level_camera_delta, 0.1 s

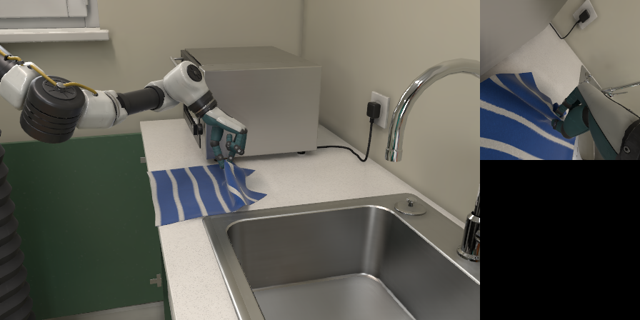R -22 402 1042, 1 98 -21, 99 2 16, 0, tips 14 29 124, 18 43 123, 6 45 63, -10 43 56, -22 42 51. Camera 1377, 0 35 94, 100 0 0

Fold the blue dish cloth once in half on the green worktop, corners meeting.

R458494492485505499500t502511497i502491496m500500501r500500500l500500500
